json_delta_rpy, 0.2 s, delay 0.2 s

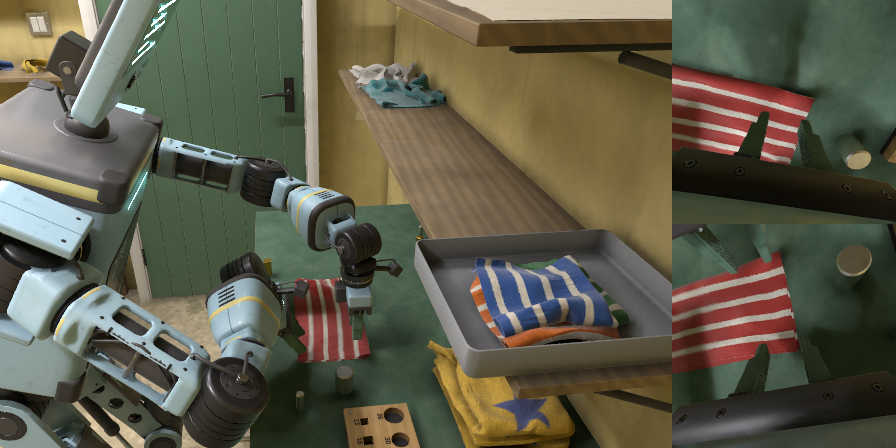R 430 -40 853, 48 9 -87, 0 -99 -10, 38. L 553 -18 858, -1 0 -100, -2 -100 0, 37. Base. Camera 406 -932 1600, 10 88 -47, 99 -11 0

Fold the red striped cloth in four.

{"right": {"position": {"x": 0.4, "y": 0.1, "z": -1.4}, "rotation": {"roll": 0.0, "pitch": 0.0, "yaw": -0.6}}, "left": {"position": {"x": -0.5, "y": -6.7, "z": -2.5}, "rotation": {"roll": 0.0, "pitch": 0.2, "yaw": 0.0}}}
